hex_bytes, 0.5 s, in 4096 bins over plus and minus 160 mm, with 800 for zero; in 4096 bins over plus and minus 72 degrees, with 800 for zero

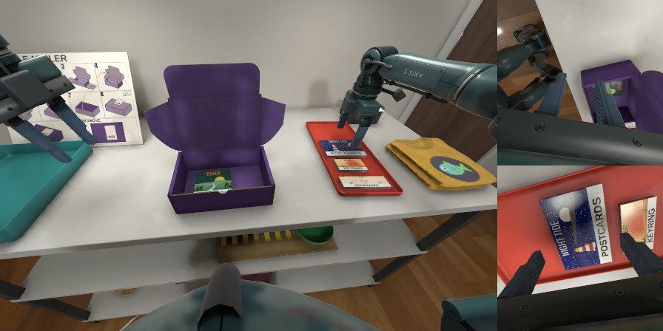R 321 321 511, 0 100 0, 1 0 -100, 101. L -293 183 251, 20 98 4, 33 -10 94, 37. Base. Head -6 42. Camera 1190, 0 67 74, 100 0 0

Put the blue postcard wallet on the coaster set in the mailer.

80A80C8FB800800800159800800800800800800AA3800800800800800
